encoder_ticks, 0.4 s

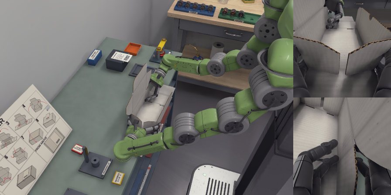R joints 15 13 24 39 97 -100 -9, 582 -93 885, 25 88 -41, 91 -7 41, 14, tips 18 -15 146, 18 15 146, -18 15 146, -18 -14 147. L joints 14 29 17 14 107 -118 6, 525 74 880, -5 -96 -29, -100 5 0, 126, tips 18 78 143, 18 -78 143, -18 -77 143, -18 76 144. Torso joints 790. Base. Camera 252 901 1921, 22 -68 -70, -95 -33 2
2217,2194,2323,2487,3157,911,1946,14,18,-15,146,18,15,146,-18,15,146,-18,-14,147,2209,2374,2243,2211,3260,706,2117,126,18,78,143,18,-78,143,-18,-77,143,-18,76,144,790,0,0,2048

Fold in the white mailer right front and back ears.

2217,2204,2304,2475,3159,917,1918,0,18,-15,146,18,7,143,-18,16,147,-18,-20,148,2206,2384,2229,2210,3257,713,2112,120,18,66,149,18,-62,150,-18,-63,150,-18,60,151,789,0,0,2048
